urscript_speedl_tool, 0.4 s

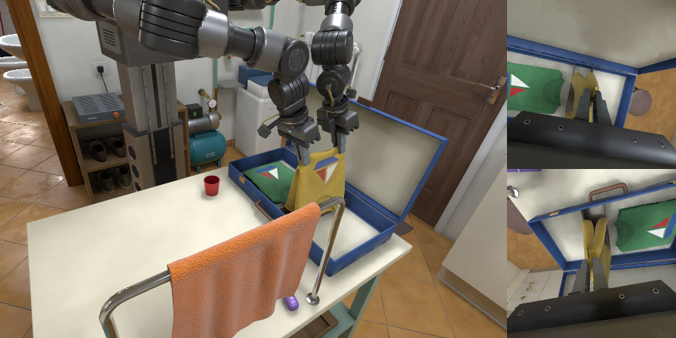R 165 399 678, 34 94 8, -54 12 83, 7. L 281 397 755, 31 95 5, 54 -13 -83, 8. Base. Camera 624, 4 54 84, 100 -7 0

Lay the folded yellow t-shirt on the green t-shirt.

speedl(in_tool([0.006, 0.068, 0.013, 0.02, -0.05, 0.00]), a=5) # right
rq_move(243) # right
speedl(in_tool([-0.007, -0.069, 0.014, -0.02, 0.02, 0.00]), a=5) # left
rq_move(242) # left
set_base([0.000, 0.000, 0.000])
